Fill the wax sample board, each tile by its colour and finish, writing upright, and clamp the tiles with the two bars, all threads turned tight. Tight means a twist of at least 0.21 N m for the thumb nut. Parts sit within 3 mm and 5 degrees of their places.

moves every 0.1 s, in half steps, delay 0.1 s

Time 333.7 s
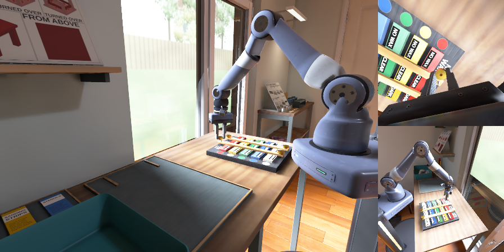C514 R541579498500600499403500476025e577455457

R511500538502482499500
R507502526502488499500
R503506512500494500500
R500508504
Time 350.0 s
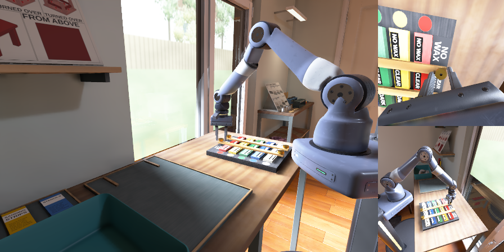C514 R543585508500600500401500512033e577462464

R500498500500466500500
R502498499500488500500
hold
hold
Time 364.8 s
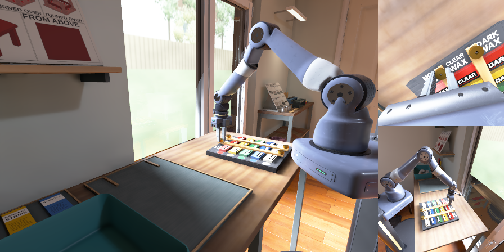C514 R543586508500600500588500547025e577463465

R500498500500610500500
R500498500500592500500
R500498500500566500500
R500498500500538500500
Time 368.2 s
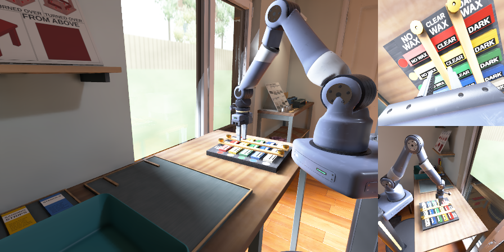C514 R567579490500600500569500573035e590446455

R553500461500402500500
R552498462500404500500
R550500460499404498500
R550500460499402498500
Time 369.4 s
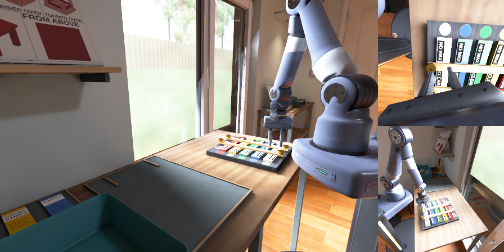C514 R599578466500600500403500523035e606437450

R517500486500466500500
R512502490500476500500
R506508494500486500500
R502512496
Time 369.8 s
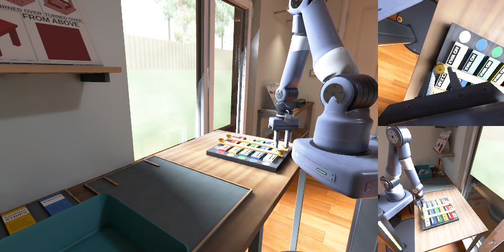C514 R603579463499600500400499495035e608436450

R500510500
R500506500
hold
hold
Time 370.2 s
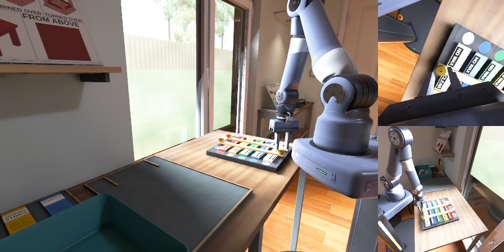C514 R604581462499600500400499493035e607438453

hold
R500500500
hold
R498502501
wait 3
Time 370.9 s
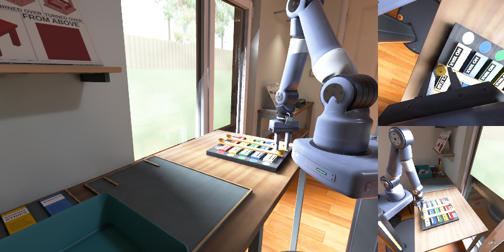C514 R604581463499600500400499493035e607438453

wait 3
R500506500
R502514499
R500518500
R500516500
R500510500
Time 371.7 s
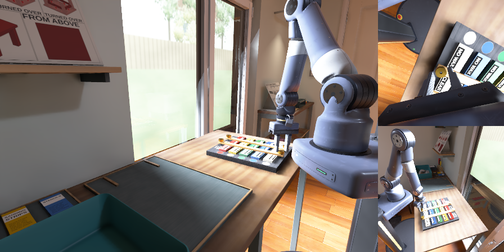C514 R604584463499600500400499493035e606441456

R500506500
hold
hold
R499500498500500500481
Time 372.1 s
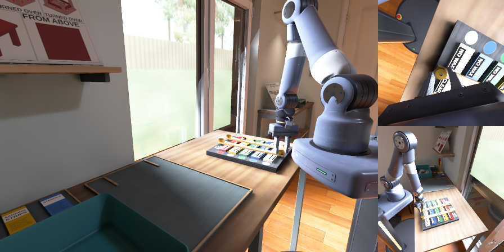C514 R604585463499600500400499493035e606442458

hold
hold
hold
hold
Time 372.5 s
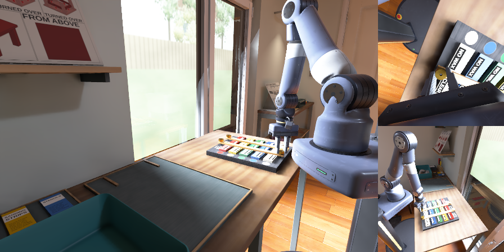C514 R604586463499600500400499493026e606442458

hold
R500500500500544500500
R500500500500586500500
R500500500500602500500
R500500500500606500500
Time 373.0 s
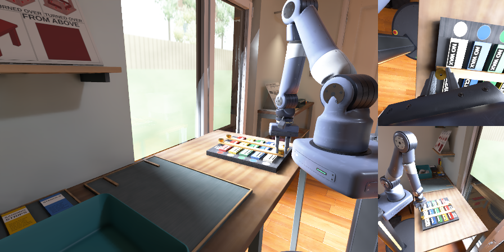C514 R604586463499600500406499533026e606442458

R500500500500606500500
R500500500499604498500
R500500500499606498500
R500500500500606500500
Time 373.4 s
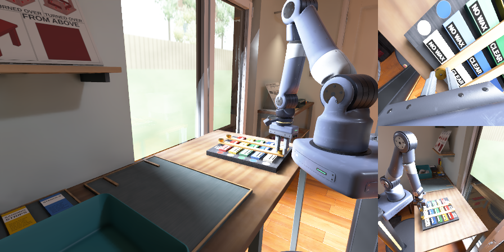C514 R604586463500600500457500590026e605442458

R500500500500604500500
R500500500500604500500
R500500500500604500500
R500500500500606500500
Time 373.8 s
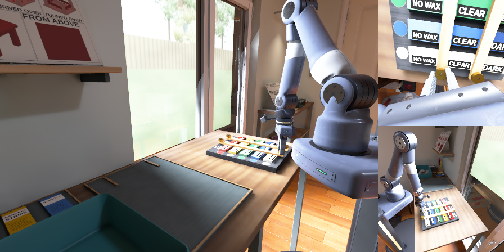C514 R604586463500600500533500594026e605442458

R500500500500604500500
R500500500500606500500
R500500500500606500500
R500500500500604500500
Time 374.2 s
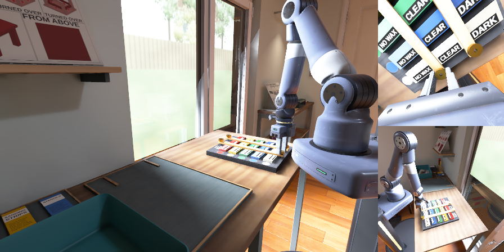C514 R604586463500600500590500543026e605442458

R500500500500604500500
R500500500500602500500
R500500500500588500500
R500500500500566500500
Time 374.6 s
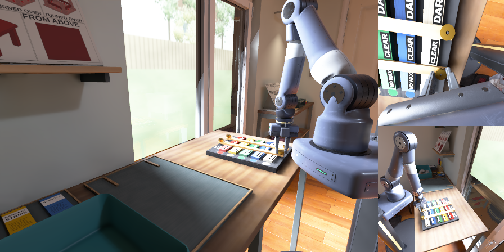C514 R604586463500600500595500470028e605442458

R500500500500538500500
hold
hold
R499500498500540500500
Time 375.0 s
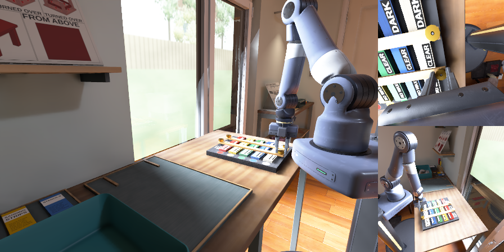C514 R604586463500600500586500449027e605442458

R499500498500578500500
R500498500500578500500
R500498500500566500500
R500498500500540500500
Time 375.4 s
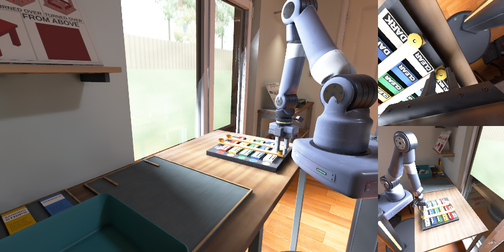C514 R604586463500600500548500412026e605442458

hold
hold
hold
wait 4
R500496500500528500500
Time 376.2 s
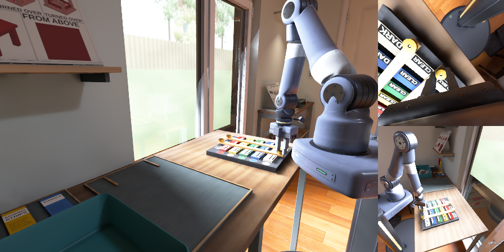C514 R604586463500600500543500410026e605442458

R500496500500548500500
R500496500500536500500
hold
hold
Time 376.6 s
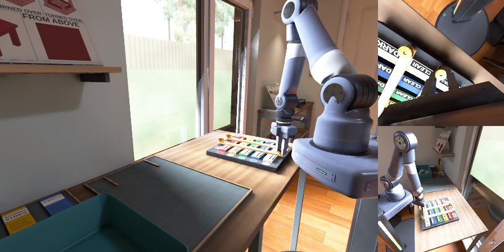C514 R604586463500600500523500403026e605442458

R500498500500502500510
R500498500500502500508
hold
hold
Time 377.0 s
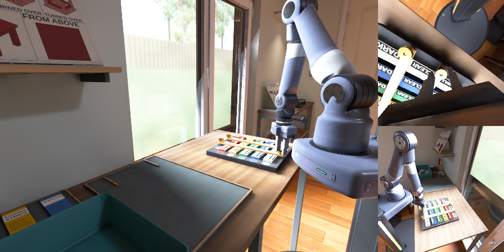C514 R604585463500600500521500402034e606442458

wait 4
R499500498
hold
hold
hold
R502494499
R502484499
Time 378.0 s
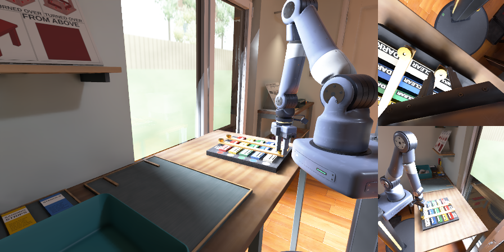C514 R604585463500600500521500402034e605442458

R500474500
R502468503
R511474514500502500500
R524486530500506500503
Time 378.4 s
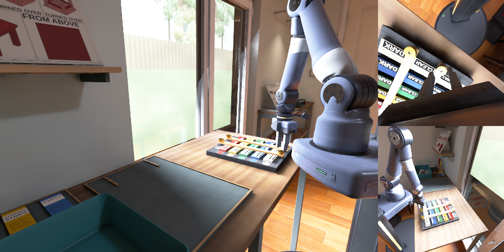C514 R604580463500600500521500402034e608438452

R535494546500510500500
R543498555500510500500
R542500554502510499500
R533500543502508499500
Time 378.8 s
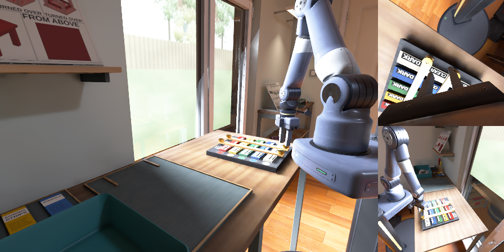C514 R612579474499600500514500401037e615437453

R522500531500506500500
R516504521
R509508511
R503510505
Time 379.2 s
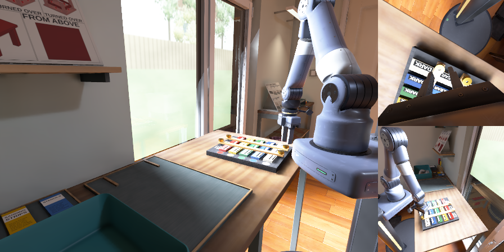C514 R617579480499600500510500401037e619439456

R500508500
R499506498
R499504498
hold
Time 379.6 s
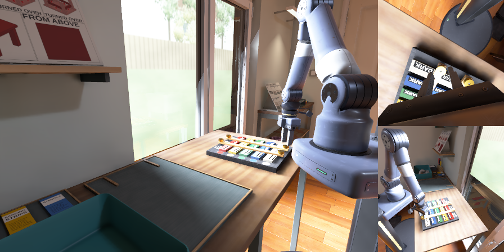C514 R617581480499600500510500401037e619440458

hold
hold
R500500500500502500500
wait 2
R499498498
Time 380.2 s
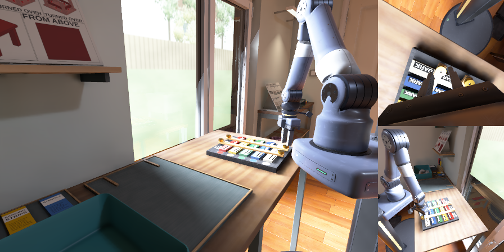C514 R617581480499600500509500400037e619441459

hold
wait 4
R500508500502500499500
R500514500
R499516498
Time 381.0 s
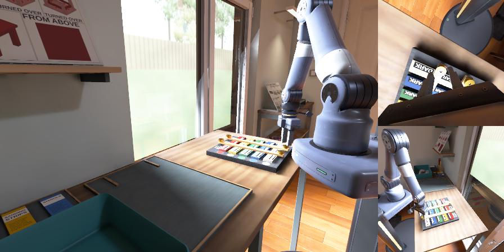C514 R617582480500600501509501400037e619441459

R499516498
R500512500
R500508500
hold
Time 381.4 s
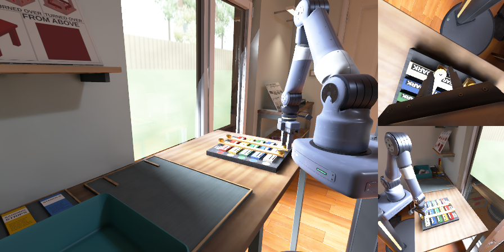C514 R617585480500600501509501400037e619444462

hold
R499498498500498500478
hold
hold
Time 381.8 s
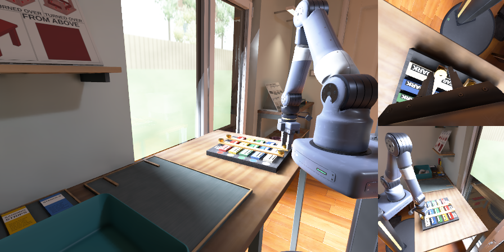C514 R617586480500600501510501401029e619444463

hold
hold
hold
R500500500500534500500
R500500500500562500500
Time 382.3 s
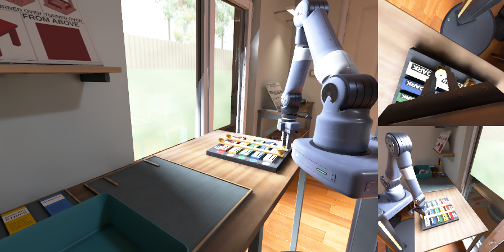C514 R617586480500600501510501401026e619444463

R499500498500548500500
hold
hold
hold
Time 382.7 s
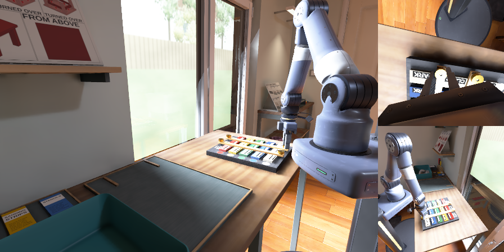C514 R617586480500600501481501402027e619444463

R500500500500522500500
R500500500500538500500
R500500500500528500500
hold
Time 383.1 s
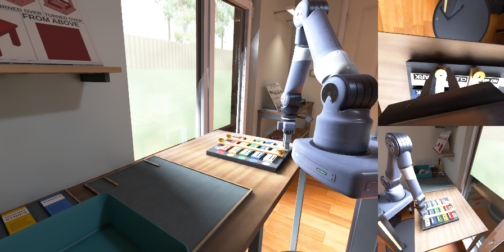C514 R617586480500600500467500406027e619444463

hold
R499500498500520500500
R499500498500536500500
R500500500500528500500
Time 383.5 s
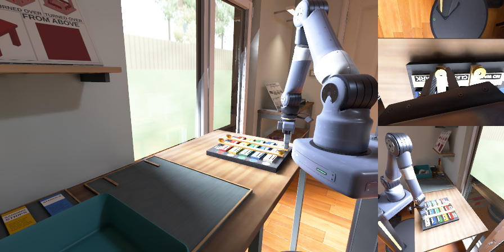C514 R617586480500600500454500411026e619444463

hold
hold
R499500498502522499500
R499500498502538499500
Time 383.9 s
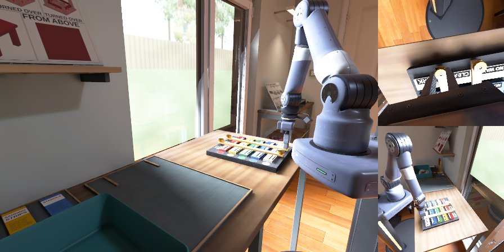C514 R617586480500600500446500416026e618444463

R500500500500530500500
hold
hold
R499498498500522500500
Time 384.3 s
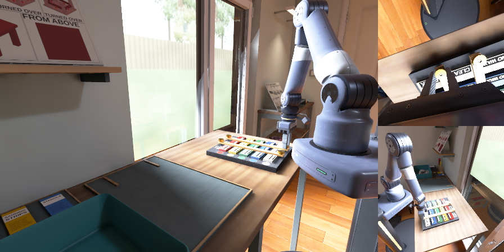C514 R617586480500600500433500426027e619444463

R499498498500538500500
R501500497500528500500
R501500497500510500500
hold
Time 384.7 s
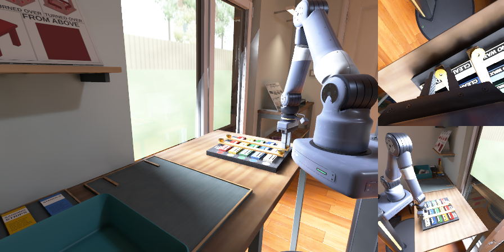C514 R617586480500600501421500438027e619444463

hold
R499500498500500500510
R499500498500500500507
hold
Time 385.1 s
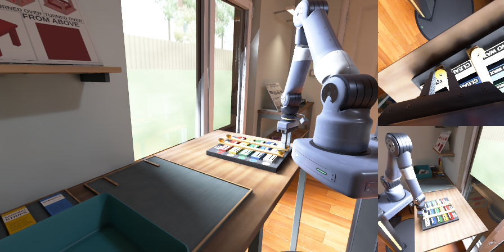C514 R617586480500600500421500439032e619444463

hold
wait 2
R500490500
R500476500
R502456499
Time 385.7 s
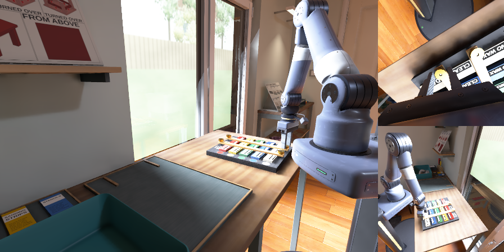C514 R617584480500600501421500439034e619442461

R501440497500500500536
R499428498
R499424498
R500426500
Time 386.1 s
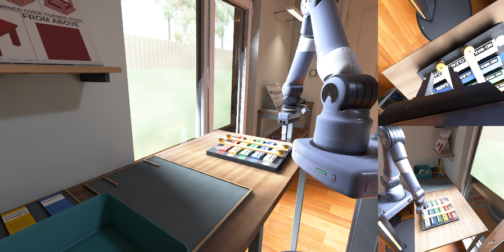C514 R617571480500600501421500439048e620432445

R500438500
R500458500
R499476498
R500490500
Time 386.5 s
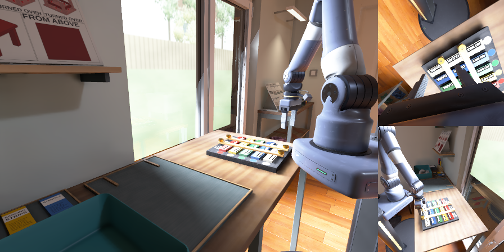C514 R617559480500600501421500439070e621428436

hold
hold
hold
hold
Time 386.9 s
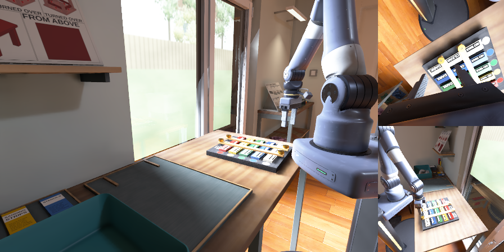C514 R617558480500600501421500439070e621428435

hold
hold
hold
hold
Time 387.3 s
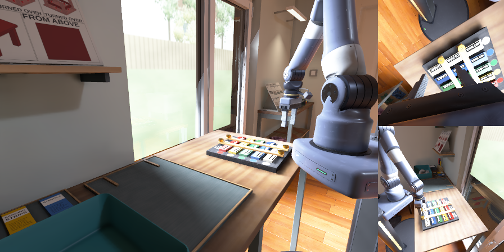C514 R617558480500600501421500439070e621428435

hold
hold
hold
hold
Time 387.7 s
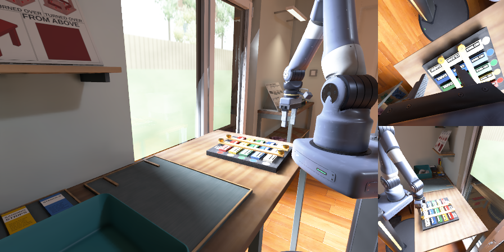C514 R617558480500600501421500439070e621428435

done
